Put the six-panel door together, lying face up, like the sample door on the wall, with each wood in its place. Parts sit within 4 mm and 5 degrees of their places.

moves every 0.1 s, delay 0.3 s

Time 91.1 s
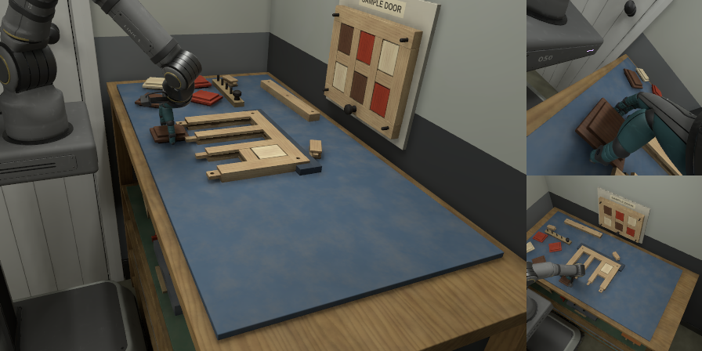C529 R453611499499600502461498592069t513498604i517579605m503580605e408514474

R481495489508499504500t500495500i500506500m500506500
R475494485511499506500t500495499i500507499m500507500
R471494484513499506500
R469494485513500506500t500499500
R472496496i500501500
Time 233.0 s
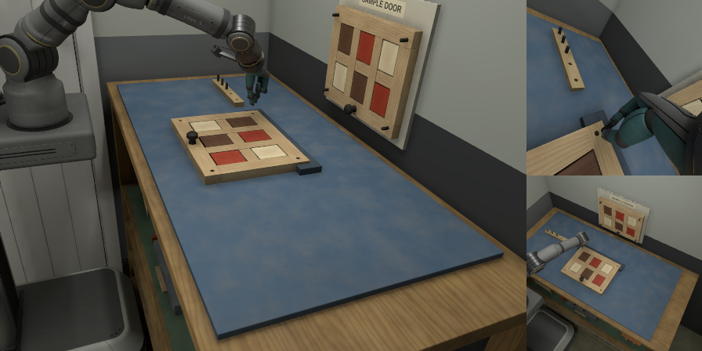C529 R503600534491600502559504581000t512528604i514544605m505537556e422529493

R500503499501500505500
hold
hold
R500500500
hold
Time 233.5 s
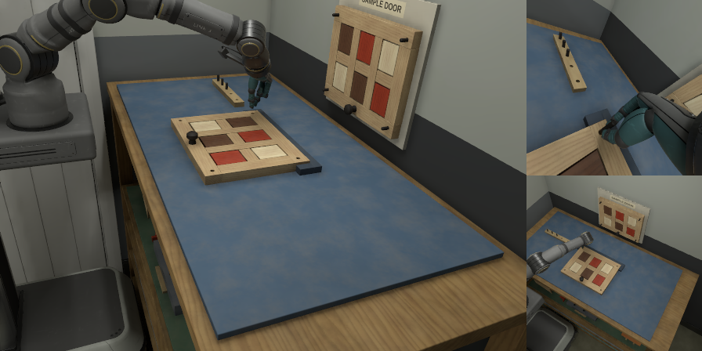C529 R504602533479598505558508581000t512528604i514544605m505537556e426534494

hold
R501500501500500498500
R502500502500500496500
R502501502500500496500
R501503501
R500505500
R500505500
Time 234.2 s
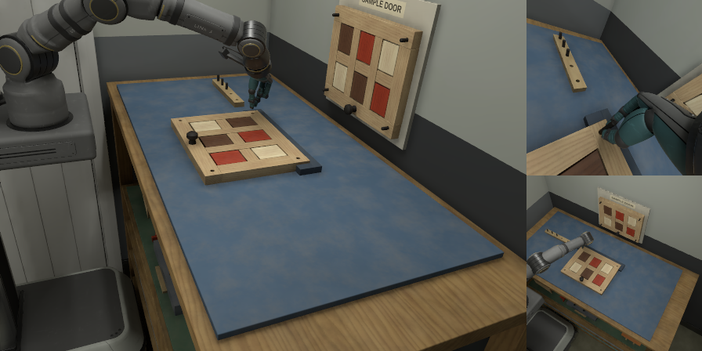C529 R504602534480598505558508581000t512528604i514544605m505537556e426535494

R500505500
R500505500
hold
hold
hold
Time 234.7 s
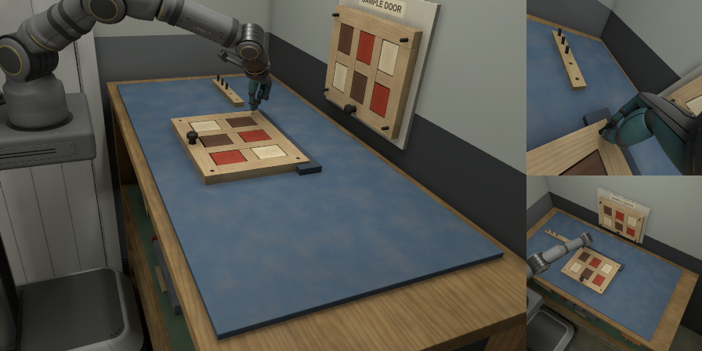C529 R504604534482598505559507581000t512528604i514544605m505537556e426534494

R500500500
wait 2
R500500500t500503499i500498499
R500501500t500499500i500499500
R500500500i500501500
R500498500t500498500i500501500
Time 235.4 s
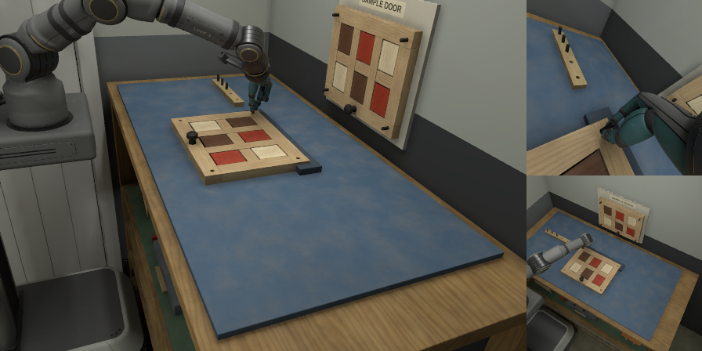C529 R504605534482598505559507581000t512528604i514544605m505537556e426535493

R500490500t500498500i500502500
R500482500t500497500i500503500
R500479500t500494500i499510500m500500502
R500480499500500499500t500496500m500499503
R498486498501501496500t500498500m500499503
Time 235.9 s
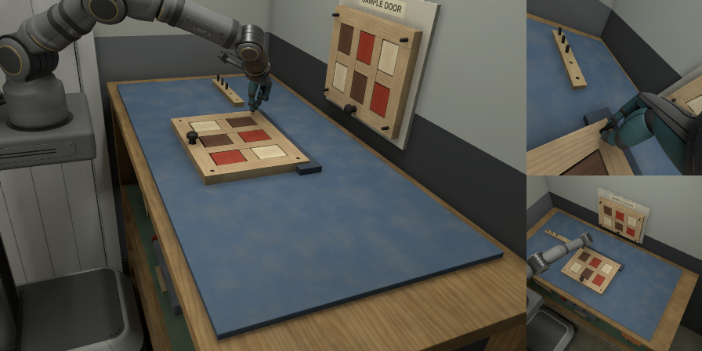C529 R504603534482598505559507581003t512526604i514546605m505537556e426535494

R496492495502501492500m500500504
R493497494503501490500m500499503
R493499492503501488500i500501500m500500502
R493500493503501488500m500500502
R493500492503501488500
